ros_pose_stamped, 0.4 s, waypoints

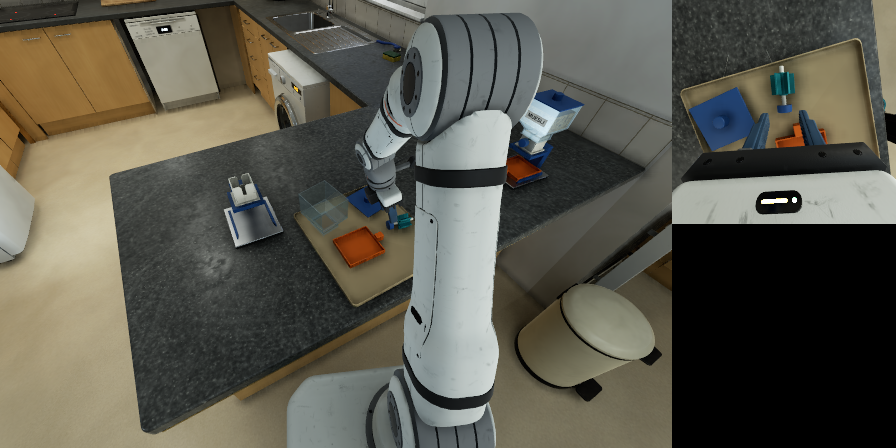R 546 -63 990, 6 -28 -96, -97 -23 0, 43. Camera 2 142 1568, 66 -7 -74, -11 -99 0
pose: {position: {x: 0.5464, y: -0.0634, z: 0.9895}, orientation: {x: 0.777, y: -0.613, z: 0.113, w: 0.091}}
gripper: {position: 0.0426}

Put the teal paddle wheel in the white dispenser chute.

pose: {position: {x: 0.5480, y: -0.0744, z: 0.9373}, orientation: {x: 0.774, y: -0.616, z: 0.117, w: 0.089}}
